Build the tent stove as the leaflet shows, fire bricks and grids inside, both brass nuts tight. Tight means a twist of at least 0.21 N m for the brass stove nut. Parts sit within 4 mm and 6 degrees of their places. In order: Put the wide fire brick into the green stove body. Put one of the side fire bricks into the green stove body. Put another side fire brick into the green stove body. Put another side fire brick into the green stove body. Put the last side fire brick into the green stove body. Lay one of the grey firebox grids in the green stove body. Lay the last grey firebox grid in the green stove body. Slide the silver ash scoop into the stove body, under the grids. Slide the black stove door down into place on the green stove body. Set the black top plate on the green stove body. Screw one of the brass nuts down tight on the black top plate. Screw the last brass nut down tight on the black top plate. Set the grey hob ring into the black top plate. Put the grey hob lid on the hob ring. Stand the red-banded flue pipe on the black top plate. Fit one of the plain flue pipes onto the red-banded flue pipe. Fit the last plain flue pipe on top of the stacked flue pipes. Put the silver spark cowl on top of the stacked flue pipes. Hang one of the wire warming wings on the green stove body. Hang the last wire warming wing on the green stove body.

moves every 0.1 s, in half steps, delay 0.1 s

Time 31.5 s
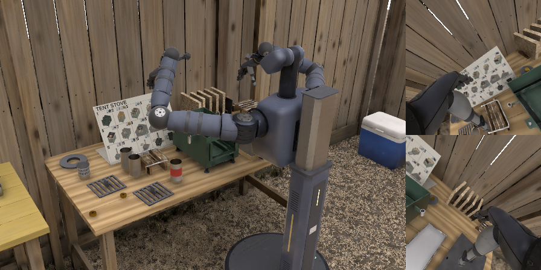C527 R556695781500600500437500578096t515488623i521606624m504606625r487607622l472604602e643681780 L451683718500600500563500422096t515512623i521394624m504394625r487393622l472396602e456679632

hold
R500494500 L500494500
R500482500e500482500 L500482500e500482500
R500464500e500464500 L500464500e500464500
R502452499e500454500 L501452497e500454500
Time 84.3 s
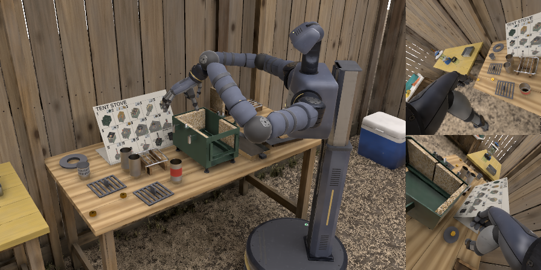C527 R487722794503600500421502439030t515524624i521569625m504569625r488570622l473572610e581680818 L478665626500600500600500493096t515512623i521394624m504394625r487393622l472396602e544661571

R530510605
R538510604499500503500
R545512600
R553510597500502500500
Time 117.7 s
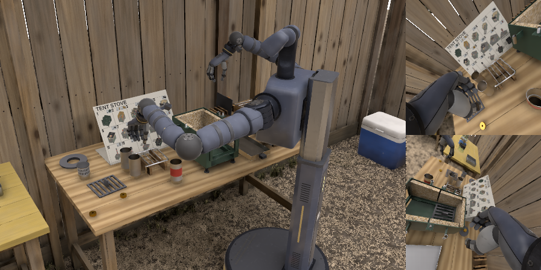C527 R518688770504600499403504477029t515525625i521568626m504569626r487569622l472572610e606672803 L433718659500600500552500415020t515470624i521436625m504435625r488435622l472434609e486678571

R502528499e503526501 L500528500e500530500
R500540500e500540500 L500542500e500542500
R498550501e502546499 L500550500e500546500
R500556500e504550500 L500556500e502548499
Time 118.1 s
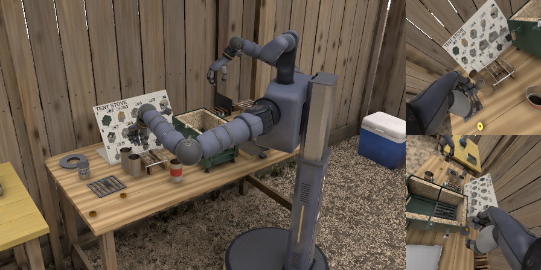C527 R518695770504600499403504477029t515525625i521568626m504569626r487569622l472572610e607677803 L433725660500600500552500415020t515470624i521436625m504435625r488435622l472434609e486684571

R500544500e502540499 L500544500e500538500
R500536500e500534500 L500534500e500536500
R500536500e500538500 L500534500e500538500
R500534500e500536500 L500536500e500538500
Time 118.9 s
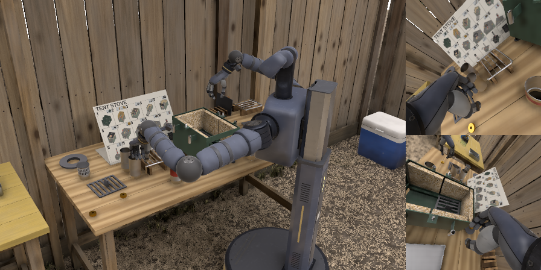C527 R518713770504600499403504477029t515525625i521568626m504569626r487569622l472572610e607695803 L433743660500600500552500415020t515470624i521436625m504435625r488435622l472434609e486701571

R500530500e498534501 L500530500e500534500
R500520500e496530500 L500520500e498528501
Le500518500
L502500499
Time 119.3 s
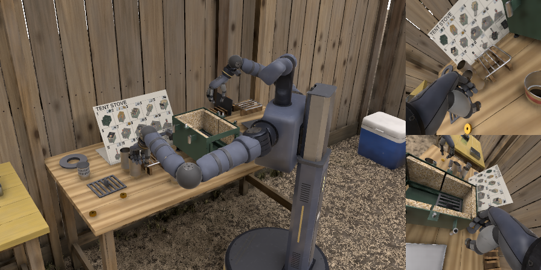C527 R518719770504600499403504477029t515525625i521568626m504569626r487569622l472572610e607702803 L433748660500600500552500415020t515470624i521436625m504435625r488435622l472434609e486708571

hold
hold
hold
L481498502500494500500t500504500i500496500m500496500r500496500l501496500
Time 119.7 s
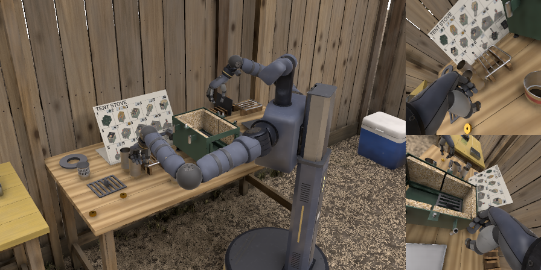C527 R518718770504600499403504477029t515525625i521568626m504569626r487569622l472572610e607702803 L433748660500600500552500415020t515470624i521436625m504435625r488435622l472434609e486709571

L461496505500486500500
L437496508500476500500
L423500510500470500500
L414502510500466500500e471496547
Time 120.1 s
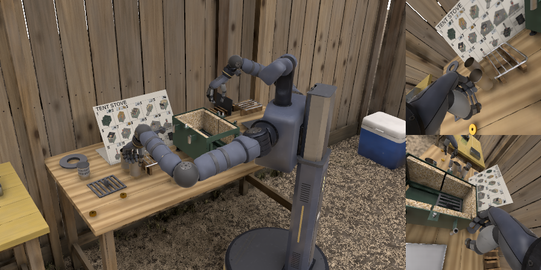C527 R518718770504600499403504477029t515525625i521568626m504569626r487569622l472572610e607702803 L423747661501600500563499422027t515474624i521432625m504432625r488431622l473430609e483709575

L414504510501464502500e469494552
L418504508499464503500e474500552
L424508507499464503500
L427508506501462502500
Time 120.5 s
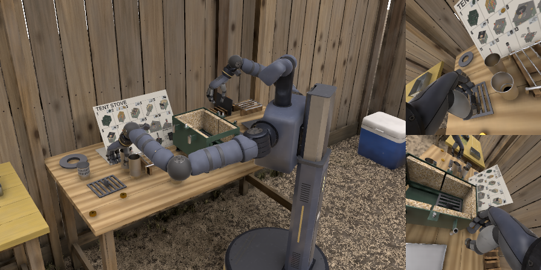C527 R518718770504600499403504477029t515525625i521568626m504569626r487569622l472572610e607702803 L405748663501600500581499441027t515474624i521432625m504432625r488431622l473430609e477709586

L434512505500462500500
L442514503498464501500
L448514502499464503500
L453512500499464503500
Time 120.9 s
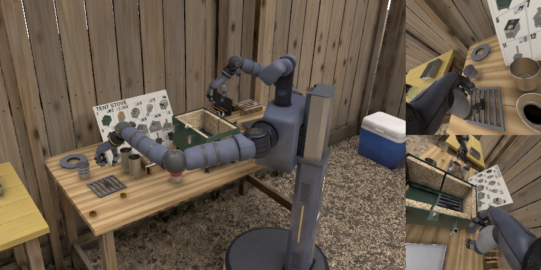C527 R518718770504600499403504477029t515525625i521568626m504569626r487569622l472572610e607702803 L391751663501600500594499465027t515474624i521432625m504432625r488431622l473430609e472710598

L460512499501464502500
L466512498501464502500
L472514498498464501500
L480512496498464501500
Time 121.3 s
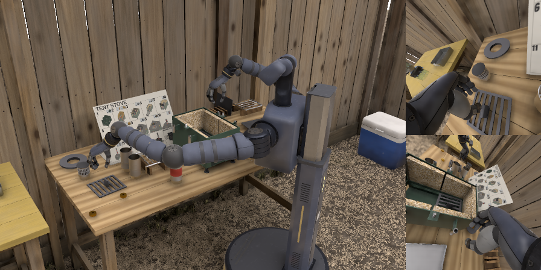C527 R518718770504600499403504477029t515525625i521568626m504569626r487569622l472572610e607702803 L383753663500600500600500491027t515474624i521432625m504432625r488431622l473430609e470710608

L486512493498464501500
L492512493500464500500
L498512492500464500500
L505514491498464501500e499494521
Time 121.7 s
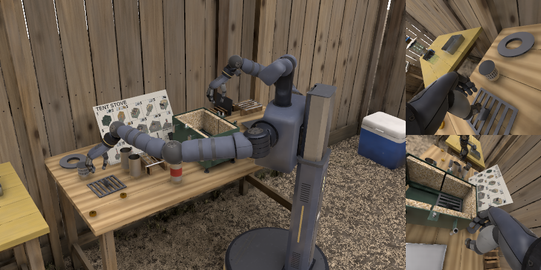C527 R518718770504600499403504477029t515525625i521568626m504569626r487569622l472572610e607702803 L380756662500600500598500519027t515474624i521432625m504432625r488431622l473430609e469710617

L511514490498464501500e501500515
L515510490501464502500e500504509
L522512490500464500500e503506505
L526512490500466500500e498504505
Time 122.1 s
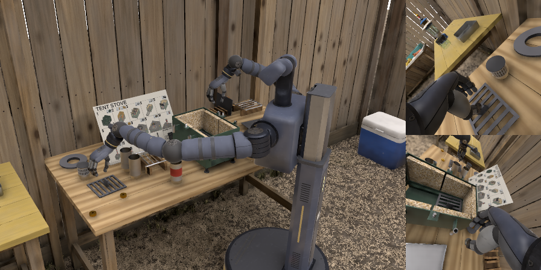C527 R518718770504600499403504477029t515525625i521568626m504569626r487569622l472572610e607702803 L383759660499600500590501544027t515474624i521432625m504432625r488431622l473430609e469710620

L527512492500470500500
L521508492500476500500
L513506494499484498500
L507504497499492498500
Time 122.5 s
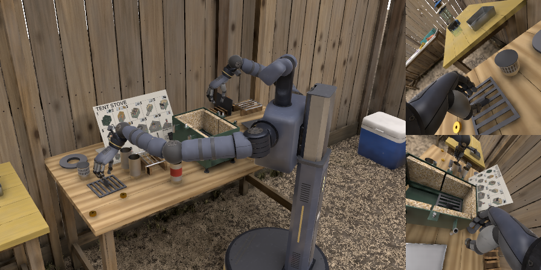C527 R518718770504600499403504477029t515525625i521568626m504569626r487569622l472572610e607702803 L388761658499600500578501562027t515474624i521432625m504432625r488431622l473430609e469711620

hold
hold
hold
L499520503
L499542503
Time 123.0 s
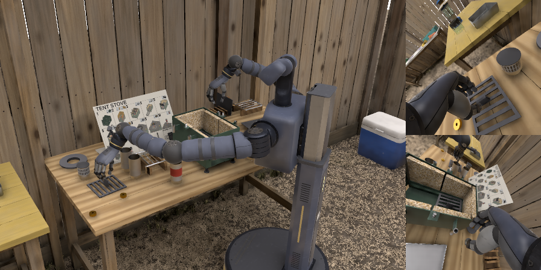C527 R518718770504600499403504477029t515525625i521568626m504569626r487569622l472572610e607702803 L388761657500600500577500564027t515474624i521432625m504432625r488431622l473430609e469711620

L498548501502500499500
L497540499
L500522500
hold
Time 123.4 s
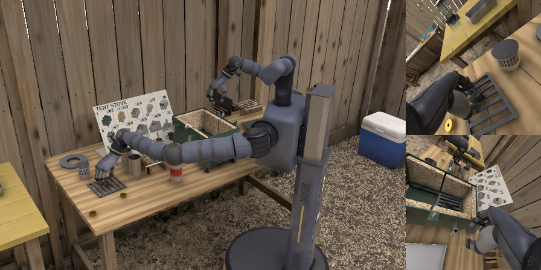C527 R518718770504600499403504477029t515525625i521568626m504569626r487569622l472572610e607702803 L388770658500600500577500564027t515474624i521432625m504432625r488431622l473430609e470715622

hold
hold
Lt500496500i500503500m500505500r500505500l500504500
Lt500495500l500505500
Li500504500m500505500r500505500l500505500
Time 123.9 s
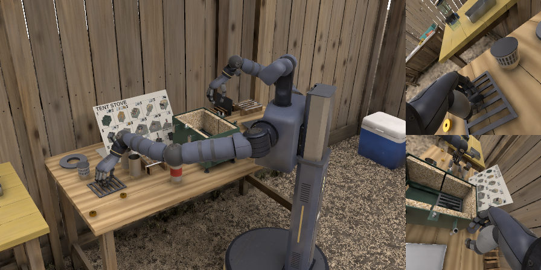C527 R518718770504600499403504477029t515525625i521568626m504569626r487569622l472572610e607702803 L388771658500600500577500564026t515474624i521432625m504433625r488432622l473430609e470716622

Lt500496500i500504500m500506500r500505500l500505500
Lt500497500i500504500m500505500r500505500l500505500
Lt500497500i500504500m500506499r500505500l500505500
Lt500497500i500504500m500506499r500506500l500506500
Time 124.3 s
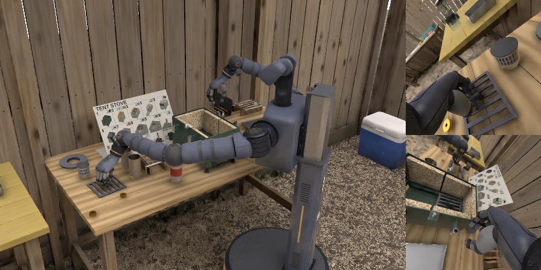C527 R518718770504600499403504477029t515525625i521568626m504569626r487569622l472572610e607702803 L388771658500600500577500564014t515468624i521438625m504440626r488439622l473437609e470716622

Lt500496500i500504500m500505500r500506500l500506500
Lt500496500i500504500m500499500r500506500l500506500
Lt500496500i500504500r500504500
Lt500501500i500504500
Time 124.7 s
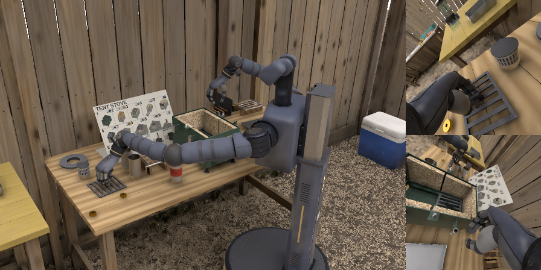C527 R518718770504600499403504477029t515525625i521568626m504569626r487569622l472572610e607702803 L388771658500600500577500564006t515465624i521442625m504443626r488446622l472445610e470716622

Lt500494498i499503499m501503499
Lt502480493i499510496m501507498
Lt504468485i499516492m501510496
L500496500t505466482i499518491m500510495
